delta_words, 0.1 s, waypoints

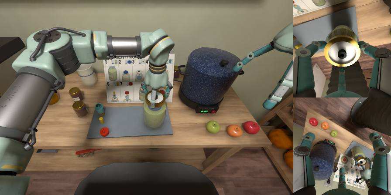R 314 212 252, 0 100 0, -100 0 -1, 142, tips 0 -82 147, 71 41 147, -71 41 147. L 38 408 384, 0 100 0, 95 0 31, 87, tips 0 53 147, 46 -26 147, -43 -25 146. Base. Camera 619, 0 73 69, 100 0 0

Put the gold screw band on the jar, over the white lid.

R right 0 tipaway 0 L left 1 down 2 cw 52 close 16t500494500i490505499m509505499 B500500500
